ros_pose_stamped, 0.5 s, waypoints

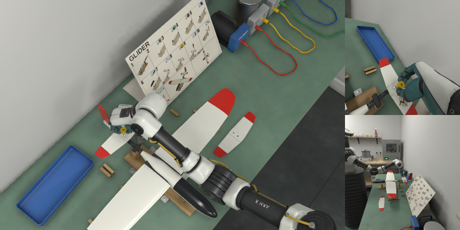R 666 -279 162, 0 0 -100, 95 31 0, 15, tips 15 31 124, 24 60 125, 6 62 125, -10 43 56, -22 42 51. Base. Camera 288 134 1441, 18 -39 -90, -87 -48 3
pose: {position: {x: 0.6658, y: -0.2789, z: 0.1619}, orientation: {x: -0.587, y: -0.809, z: 0.001, w: 0.001}}
gripper: {position: 0.0150}
thumb: {thumb_x: 0.0152, thumb_y: 0.0311, thumb_z: 0.1242}
index: {index_x: 0.0236, index_y: 0.0602, index_z: 0.1250}
middle: {middle_x: 0.0065, middle_y: 0.0621, middle_z: 0.1248}
ring: {ring_x: -0.0102, ring_y: 0.0428, ring_z: 0.0557}
little: {little_x: -0.0217, little_y: 0.0416, little_z: 0.0512}
base: {forward: 0.0000, left: 0.0000, turn_left: 0.000}

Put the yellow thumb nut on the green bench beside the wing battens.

pose: {position: {x: 0.6623, y: -0.2808, z: 0.1699}, orientation: {x: -0.593, y: -0.805, z: -0.006, w: -0.007}}
gripper: {position: 0.0001}
thumb: {thumb_x: 0.0156, thumb_y: 0.0403, thumb_z: 0.1219}
index: {index_x: 0.0228, index_y: 0.0558, index_z: 0.1238}
middle: {middle_x: 0.0063, middle_y: 0.0577, middle_z: 0.1230}
ring: {ring_x: -0.0103, ring_y: 0.0431, ring_z: 0.0552}
little: {little_x: -0.0211, little_y: 0.0410, little_z: 0.0525}
base: {forward: 0.0001, left: -0.0002, turn_left: 0.000}
